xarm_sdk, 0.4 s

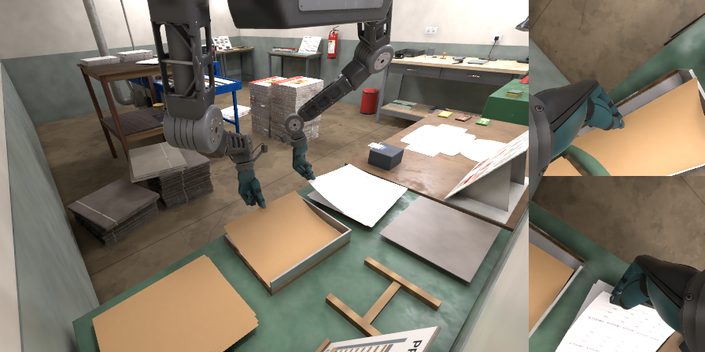R 151 -215 910, -82 -3 -57, 57 -8 -82, 0, tips 16 39 124, 16 53 126, 6 44 66, -10 42 59. L 159 29 895, -83 7 -56, -56 -3 83, 0, tips 15 -39 126, 17 -51 126, 7 -44 66, -10 -41 59. Base. Camera -438 484 1465, 67 -53 -51, -64 -77 -4
right.set_servo_cartesian([150.7, -214.7, 910.2, -124.9, 5.0, 88.9])
right.set_gripper_position(0)
right.move_thumb(15.5, 39.3, 124.5)
right.move_index(16.4, 52.5, 125.6)
right.move_middle(6.1, 43.9, 66.2)
right.move_ring(-10.0, 41.6, 59.0)
left.set_servo_cartesian([159.1, 29.2, 895.3, 124.1, 3.7, -92.3])
left.set_gripper_position(0)
left.move_thumb(15.1, -38.6, 125.9)
left.move_index(17.1, -51.2, 125.5)
left.move_middle(6.7, -43.9, 66.3)
left.move_ring(-9.8, -41.4, 59.0)
base.move(0.0, 0.0, 0.0)

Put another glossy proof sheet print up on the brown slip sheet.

right.set_servo_cartesian([160.3, -214.1, 911.3, -124.6, 4.9, 88.9])
right.move_thumb(15.4, 46.7, 122.1)
right.move_index(17.5, 45.6, 123.3)
right.move_middle(6.0, 43.9, 66.1)
right.move_ring(-9.9, 40.8, 59.6)
left.set_servo_cartesian([157.1, 27.7, 872.1, 124.5, 3.8, -91.8])
left.move_thumb(16.1, -51.1, 122.1)
left.move_index(18.3, -42.6, 122.5)
left.move_middle(6.7, -43.9, 66.7)
left.move_ring(-9.8, -41.4, 58.9)
